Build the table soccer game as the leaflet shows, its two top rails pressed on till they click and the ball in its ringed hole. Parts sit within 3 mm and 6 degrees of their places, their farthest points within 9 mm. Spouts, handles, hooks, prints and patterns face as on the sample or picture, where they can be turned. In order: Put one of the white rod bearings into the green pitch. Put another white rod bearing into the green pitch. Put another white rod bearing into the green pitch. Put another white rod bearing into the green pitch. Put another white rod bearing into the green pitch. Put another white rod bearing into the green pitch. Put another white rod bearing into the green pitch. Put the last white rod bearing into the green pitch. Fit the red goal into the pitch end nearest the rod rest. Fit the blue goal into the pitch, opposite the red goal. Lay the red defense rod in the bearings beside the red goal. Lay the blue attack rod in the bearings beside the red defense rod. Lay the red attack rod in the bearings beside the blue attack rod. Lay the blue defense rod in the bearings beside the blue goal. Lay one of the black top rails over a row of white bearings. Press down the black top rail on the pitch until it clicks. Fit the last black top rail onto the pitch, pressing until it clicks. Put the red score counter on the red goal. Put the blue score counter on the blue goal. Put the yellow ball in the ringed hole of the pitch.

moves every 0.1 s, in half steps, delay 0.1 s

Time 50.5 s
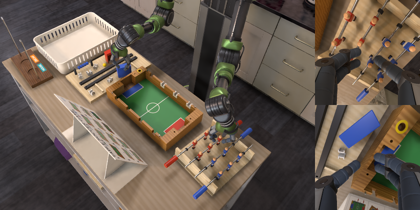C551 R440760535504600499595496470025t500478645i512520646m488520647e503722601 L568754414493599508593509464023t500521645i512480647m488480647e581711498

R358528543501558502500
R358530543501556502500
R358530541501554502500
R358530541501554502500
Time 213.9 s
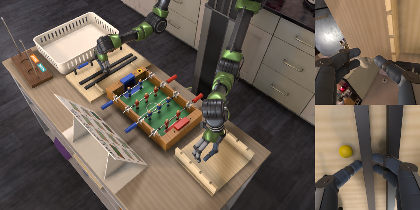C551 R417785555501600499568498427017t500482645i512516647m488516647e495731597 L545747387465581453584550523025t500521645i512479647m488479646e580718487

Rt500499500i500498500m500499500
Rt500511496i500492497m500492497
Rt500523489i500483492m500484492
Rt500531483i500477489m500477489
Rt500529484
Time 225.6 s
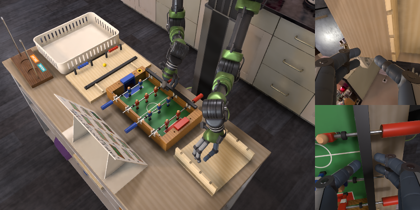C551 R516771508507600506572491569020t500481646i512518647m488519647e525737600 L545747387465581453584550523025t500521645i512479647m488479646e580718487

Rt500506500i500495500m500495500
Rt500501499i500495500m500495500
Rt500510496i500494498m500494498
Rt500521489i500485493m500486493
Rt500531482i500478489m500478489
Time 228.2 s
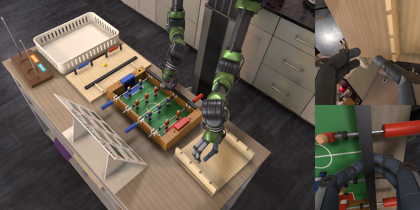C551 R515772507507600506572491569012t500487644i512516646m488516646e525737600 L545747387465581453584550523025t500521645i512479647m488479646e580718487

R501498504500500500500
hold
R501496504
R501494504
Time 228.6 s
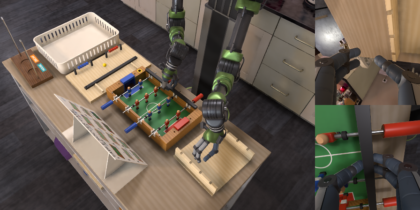C551 R515772507507600506572491569012t500486644i512515646m488516646e525737600 L545747387465581453584550523025t500521645i512479647m488479646e580718487

hold
hold
R501494504
R501492504
hold
R501492504
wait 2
Rt500516493i500488496m500488496
Rt500501500i500500501m500500501
Rt500499500i500501500m500501500
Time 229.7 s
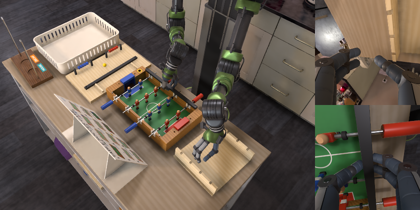C551 R516772508507600506572491569015t500484645i512516647m488516647e525737600 L545747387465581453584550523025t500521645i512479647m488479646e580718487

Rt500498499i500502499m500502499
Rt500498499i500504499m500504499
hold
Rt500498500i500502500m500502500
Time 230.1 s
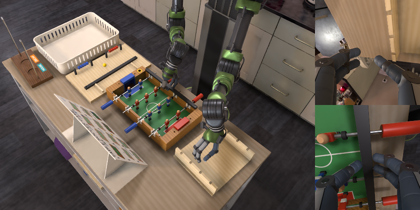C551 R516771508507600506572491569021t500481645i512519646m488519646e525737600 L545747387465581453584550523025t500521645i512479647m488479646e580718487

Rt500499500
R499494503t500498500i500501500
R499484503m500501500
R497468505t500498501
R492450507500504500500
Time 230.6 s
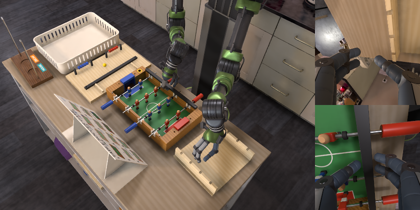C551 R515769508507600506572491569024t500479645i512521646m488520646e525737600 L545747387465581453584550523025t500521645i512479647m488479646e580718487

R474446517501514502500
R447452530501528502500
R416466546501542504500
R391480558501556504500
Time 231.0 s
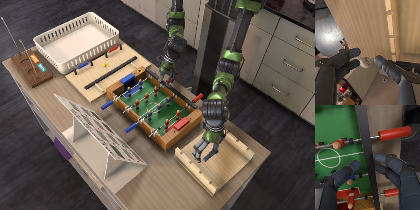C551 R508762511506600505580492559025t500478646i512521646m488521646e524737599 L545747387465581453584550523025t500521645i512479647m488479646e580718487

R374492566502564506500
R367498570502570506500
R365498571502572506500m500500501
R366498573500574506500
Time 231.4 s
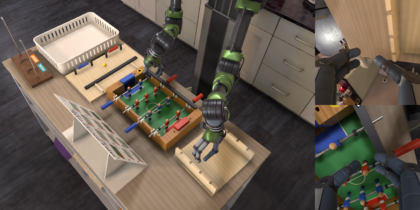C551 R487761522506600504596493526025t500478646i512521646m488521646e521737602 L545747387465581453584550523025t500521645i512479647m488479646e580718487

R366500573500574506500
R364502573500574506500
R365508571502572506500
R367518570501570504500
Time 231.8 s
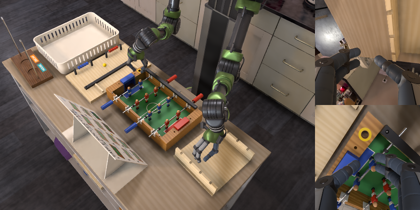C551 R466761533504600501599496484025t500478646i512521646m488521647e516737602 L545747387465581453584550523025t500521645i512479647m488479646e580718487

R368532568499568504500
R372548566499566504500
R378558565499562504500
R386562562499558503500
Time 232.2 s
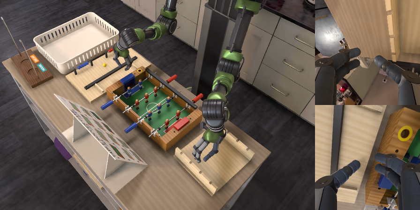C551 R444768543503600500586497449025t500478646i512521646m488521647e509735600 L545747387465581453584550523025t500521645i512479647m488479646e580718487

R404558554499548503500
R425544541499538503500
R452530528499524503500
hold
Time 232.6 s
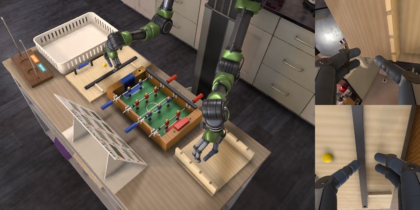C551 R431776550502600498572497430025t500478646i512521646m488521647e503734599 L545747387465581453584550523025t500521645i512479647m488479646e580718487

hold
hold
hold
R499508503
R498518501502502499500
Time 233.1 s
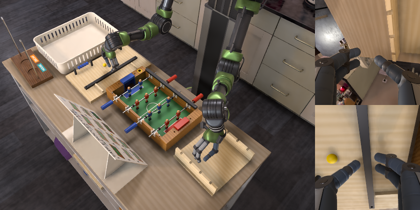C551 R430777551502600498570497429025t500478646i512521646m488521647e502734599 L545747387465581453584550523025t500521645i512479647m488479646e580718487

R498532501
R498540501
R499540503
R501532502
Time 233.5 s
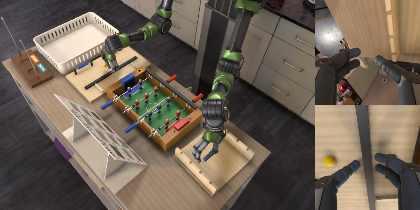C551 R429782551502600499570498428025t500478646i512521646m488521647e502733599 L545747387465581453584550523025t500521645i512479647m488479646e580718487

R501520502
hold
Rt500499500
hold
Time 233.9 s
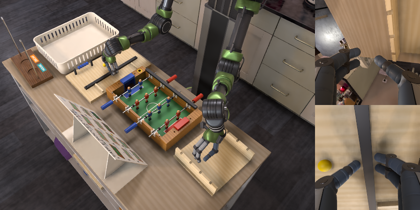C551 R429785551502600499570498428025t500478645i512521646m488521647e502733599 L545747387465581453584550523025t500521645i512479647m488479646e580718487

hold
hold
Rt500504500i500496500m500494499
Rm500494500
hold
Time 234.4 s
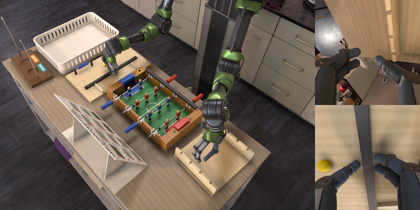C551 R429785551501600499570498428021t500480645i512518646m488517647e502733599 L545747387465581453584550523025t500521645i512479647m488479646e580718487

Rt500504500i500496500m500495500
Rt500504501i500496501m500494500
Rt500502500m500497499
Rt500499500i500495500m500500499
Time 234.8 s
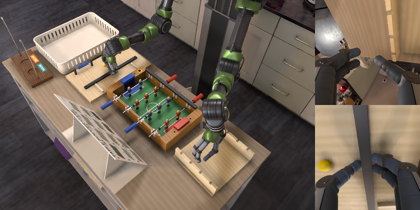C551 R429785551501600499570499428016t500481646i512514647m488514647e502733599 L545747387465581453584550523025t500521645i512479647m488479646e580718487

Rt500502499i500499499m500498499
Rt500509498i500495498m500492498
Rt500516495i500490496m500487496
Rt500520492i500486495m500485494
Rm500485494
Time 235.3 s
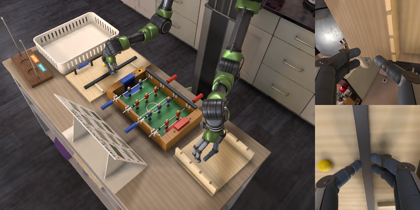C551 R429785551501600499570498428013t500483645i512513646m488513647e502733599 L545747387465581453584550523025t500521645i512479647m488479646e580718487

Ri500487494
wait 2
R503494503
R503482503
R503458501
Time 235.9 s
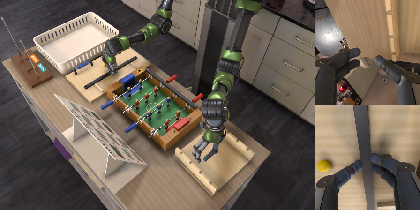C551 R429784551502600499570498428013t500483645i512513646m488513647e502734599 L545747387465581453584550523025t500521645i512479647m488479646e580718487

R503436497500498500500
R509424482500488500500
R519422462500476500500
R533428433500460500500
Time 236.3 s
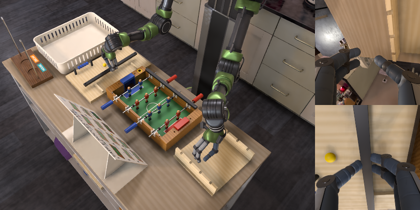C551 R430774548502600499573498432013t500483645i512513646m488513647e502733598 L545747387465581453584550523025t500521645i512479647m488479646e581718487

R546434407500446500500
R554438388500436500500
R560440380498432501500
R561442375498430501500
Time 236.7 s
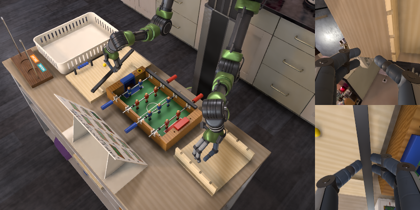C551 R438763531502600500591498459013t500483645i512513646m488513647e503731591 L545747387465581453584550523025t500521645i512479647m488479646e580718487

R561444377498430501500
R561452375499432498500
R563462375499432498500
R564482372499432498500
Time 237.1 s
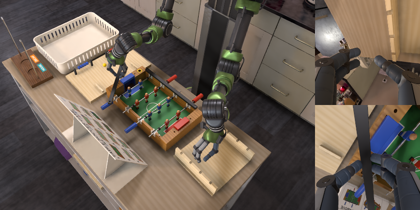C551 R448756511502600501600498497013t500483645i512513646m488513647e504727582 L545747387465581453584550523025t500521645i512479647m488479646e580718487

R563498370497432499500
R563512370497434499500
R563520370497434499500
R563524370497436499500
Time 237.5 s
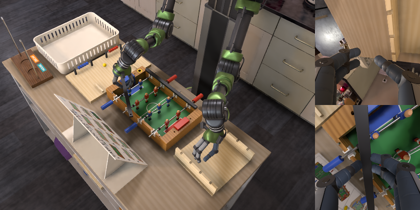C551 R458757489502600502594497534013t500483645i512513646m488513647e505722572 L545747387465581453584550523025t500521645i512479647m488479646e580718487

R564526372497438499500
R557530385497444499500
R548536402497452499500
R533536435497468499500
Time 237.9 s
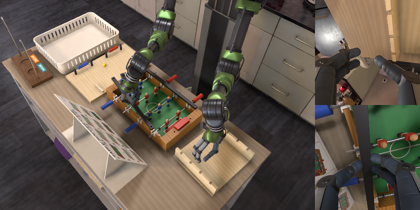C551 R468762469502600503578496563013t500483645i512513646m488513647e506714561 L545747387465581453584550523025t500521645i512479647m488479646e580718487

R519532462497480499500
R508522487
hold
R501502502498500501500
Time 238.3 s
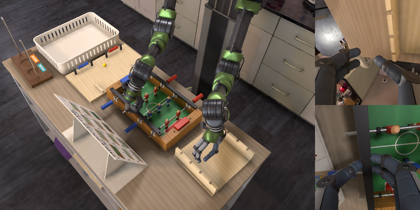C551 R470766464503600503572496570013t500483645i512513646m488513647e507712558 L545747387465581453584550523025t500521645i512479647m488479646e580718487

hold
Rt500517493m500484493
hold
R499500504
R499500504499500498500
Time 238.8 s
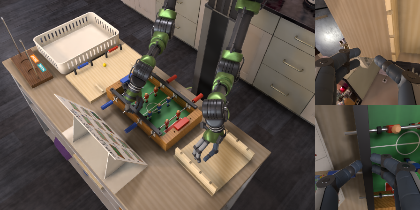C551 R470766464502600502572497569013t500483645i512513646m488513647e507712558 L545747387465581453584550523025t500521645i512479647m488479646e581718487

R497500503
R497500503501498497500
hold
hold
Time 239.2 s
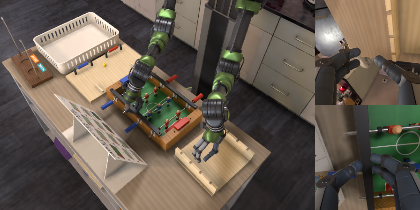C551 R470767464503600503571496570013t500483645i512513646m488513647e506711558 L545747387465581453584550523025t500521645i512479647m488479646e580718487

R499498503499500498500
hold
hold
R501498504
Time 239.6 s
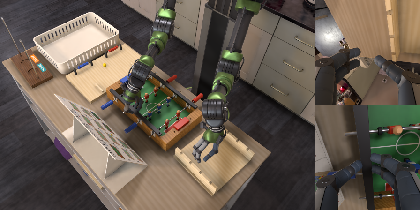C551 R470767464504600503571495570013t500483645i512513646m488513647e506711558 L545747387465581453584550523025t500521645i512479647m488479646e580718487

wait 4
R502498506
hold
hold
hold
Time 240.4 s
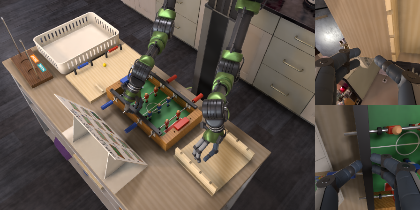C551 R470767464504600503571495570013t500483645i512513646m488513647e506711558 L545747387465581453584550523025t500521645i512479647m488479646e580718487

hold
R501498502
R499500503
R499504503
R499508503
R501512502
R501512504
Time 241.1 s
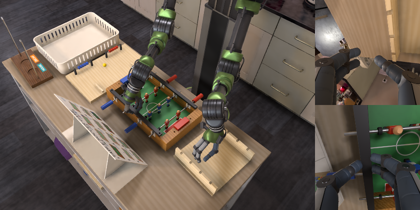C551 R470768464504600503571495570013t500483645i512513646m488513647e506711558 L545747387465581453584550523025t500521645i512479647m488479646e580718487

R501512504
R501512504
hold
hold
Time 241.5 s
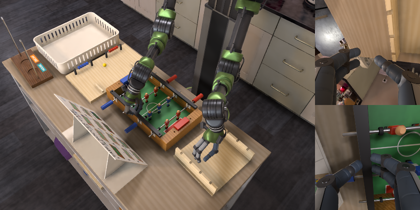C551 R470770464504600503571495570013t500483645i512513646m488513647e506711558 L545747387465581453584550523025t500521645i512479647m488479646e580718487

R499500504
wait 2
R499502504t500525488i500480491m500478489
R499504504t500528485i500477489m500475487
R499508504t500529485m500474487
R501512504
R501516504
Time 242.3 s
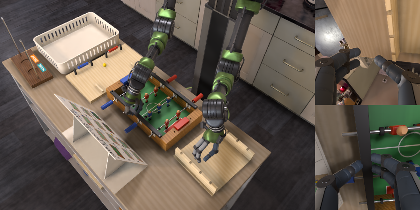C551 R470771464504600502571495570012t500484644i512513646m488513647e506711558 L545747387465581453584550523025t500521645i512479647m488479646e580718487

R501522504
R499526504
R499530504t500529484m500475488
R499532504
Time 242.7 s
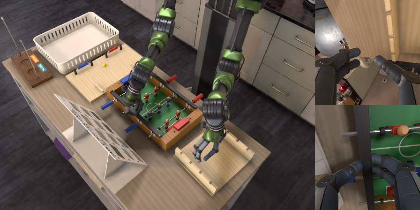C551 R470771463504600502571496570012t500484644i512513646m488513646e506710557 L546746388465581453584550523025t500521645i512479647m488479646e580718487

R500534506
R498500501500500500500
R498500501
hold
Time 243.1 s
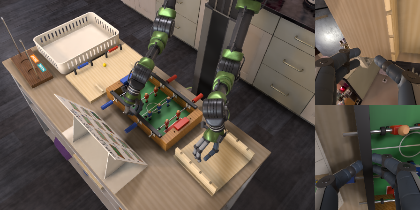C551 R470771463504600502571496570012t500485643i512514646m488514646e505710557 L545747387465581453584550523025t500521645i512479647m488479646e580718487

hold
hold
L501498504
hold
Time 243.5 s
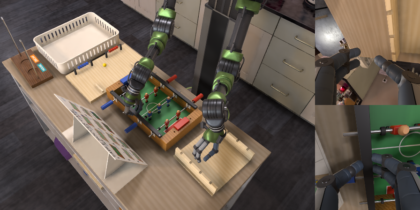C551 R470771463504600502571495570012t500485643i512514646m488514647e505711557 L545747387465581453584550523025t500521645i512479647m488479646e580718487

R500506500
R500508500
R500512500
R500516500
R498522501
R498526501
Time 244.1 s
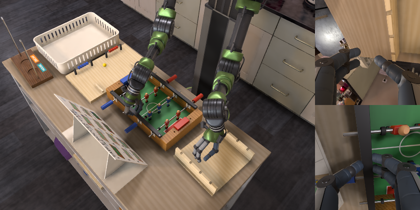C551 R470771463504600502571496570012t500485643i512514646m488514646e505710557 L546747388465581453584550523025t500521645i512479647m488479646e580718487

R498530501
R499534503
R499538503
R501544502
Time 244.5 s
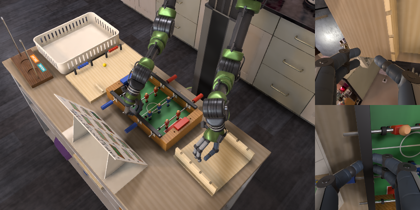C551 R470771463504600501571496570012t500486643i512515646m488514646e505709556 L546746388464581453584550523025t500521645i512479647m488479646e580718487

R501544502
R501546502
R497502499t500526487
R498502501
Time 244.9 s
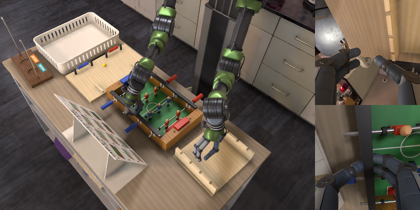C551 R469772463504600501571496570012t500486643i512515645m488515646e505709556 L546746388464581453583550523025t500521645i512479647m488479646e580718487

hold
hold
hold
hold
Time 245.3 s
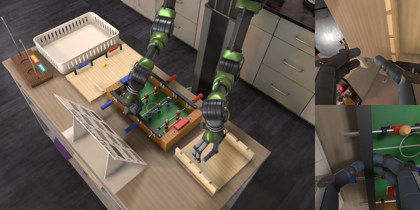C551 R469771463504600502571495570012t500486643i512515646m488515647e505710557 L545747387465581453584550523025t500521645i512479647m488479646e580718487

R501504502
R501502502
R500498500
R500494500
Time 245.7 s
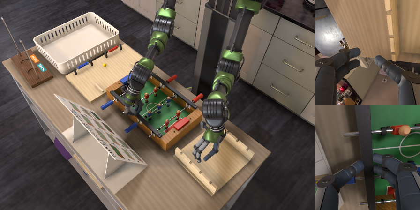C551 R469771463504600502571495570012t500486643i512515646m488515647e505710557 L545747387465581453584550523025t500521645i512479647m488479646e580718487

R500490500
R500490500
R500490500
Rt500528484m500474488
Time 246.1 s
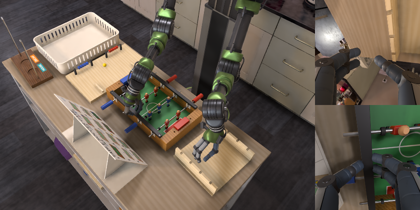C551 R470771463504600503571495570012t500485644i512515646m488514647e506711557 L545747387465581453584550523025t500521645i512479647m488479646e581718487

hold
hold
R501496504500500500500
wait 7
R501498504t500520490i500483493m500482492
Rt500506498i500495499m500494499
Rt500499500i500501500m500501500
Rt500498500i500502500m500502500
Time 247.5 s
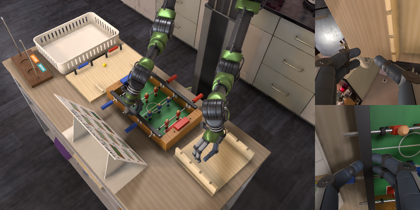C551 R470771463504600503571495570014t500484644i512515647m488515647e506711557 L545747387465581453584550523025t500521645i512479647m488479646e581718487

Rt500498500i500503500m500503500
hold
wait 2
R499494504i500501499m500503499
R499482503t500499501i500501500
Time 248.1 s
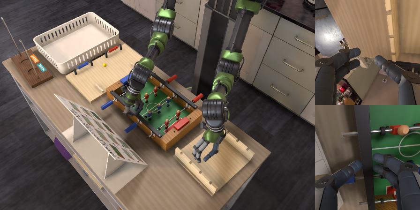C551 R470771463504600503571495570020t500481645i512518647m488518647e506711557 L545747387465581453584550523025t500521645i512479647m488479646e581718487

R499468503498500501500m500502500
R496452508498502501500i500501500
R494444521498506501500t500499500
R485448551500512500500
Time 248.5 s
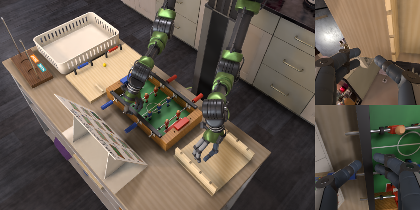C551 R469766464504600502572496570022t500480645i512519646m488520647e506712558 L545747387465581453584550523025t500521645i512479647m488479646e581718487

R476460581501520502500t500499500
R465476612501528502500
R459488633501534504500
R454494645503538503500
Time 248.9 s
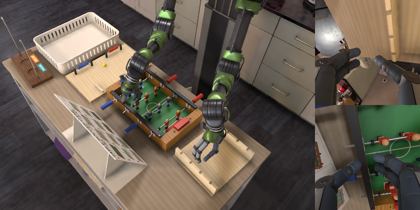C551 R465760476503600501579497561023t500480645i512519646m488520647e506721569 L545747387465581453584550523025t500521645i512479647m488479646e581718487

R454498649503540503500
R454498649503542503500
R454500651503544503500
R454500651503546503500
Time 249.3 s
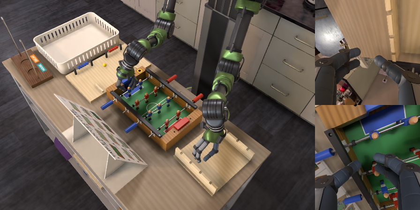C551 R458759500502600501591498542023t500480645i512519646m488520647e507729584 L545747387465581453584550523025t500521645i512479647m488479646e581718487

R454500651503546503500
R454504649501548504500
R454506649501550504500
R454512649501552504500
